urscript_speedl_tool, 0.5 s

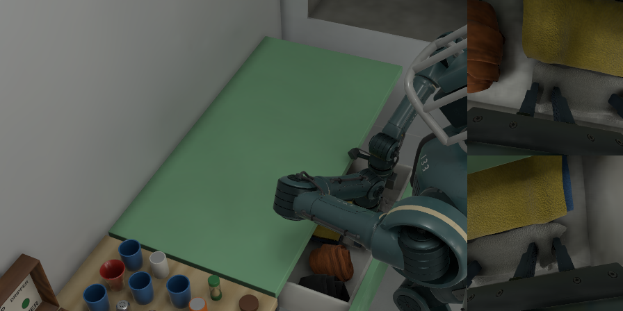R 271 1508 1387, -4 100 4, 46 -2 89, 30. L 212 1504 1253, -6 100 3, 46 0 89, 25. Base. Camera 2174, -6 68 73, 100 8 0

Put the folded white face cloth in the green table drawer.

speedl(in_tool([0.001, 0.012, -0.001, 0.01, 0.00, 0.00]), a=5) # right
rq_move(155) # right
speedl(in_tool([0.000, -0.012, 0.000, 0.00, 0.00, 0.00]), a=5) # left
rq_move(163) # left
set_base([0.000, 0.000, 0.000])
